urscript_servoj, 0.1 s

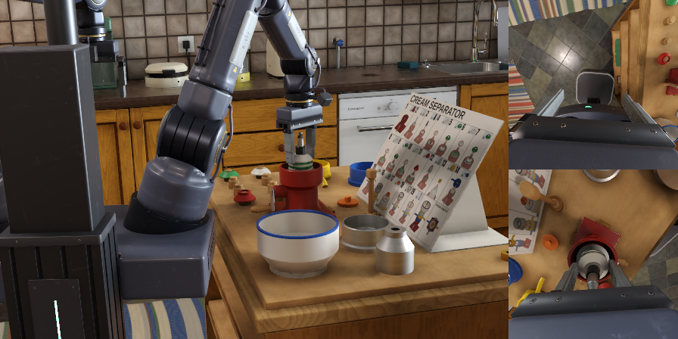R joints 8 12 -26 108 -15 51 113, 350 -424 945, 0 0 -100, -68 73 0, 57. L joints -36 18 1 95 -17 80 42, 374 50 1107, 0 0 -100, 0 -100 0, 110. Torso joints 509. Base. Camera -1197 -342 1328, 97 2 -26, 1 -100 -4
servoj([0.1406, 0.2097, -0.4512, 1.8914, -0.2624, 0.8851, 1.9690]) # right
rq_move(123) # right
servoj([-0.6245, 0.3077, 0.0240, 1.6565, -0.2883, 1.4025, 0.7293]) # left
rq_move(0) # left
set_torso([0.509])
set_base([0.000, 0.000, 0.0000])

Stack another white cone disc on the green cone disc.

servoj([0.1479, 0.2135, -0.4496, 1.8870, -0.2499, 0.8899, 1.9561]) # right
rq_move(88) # right
servoj([-0.6243, 0.3082, 0.0240, 1.6555, -0.2883, 1.4030, 0.7290]) # left
set_base([0.000, 0.000, 0.0003])
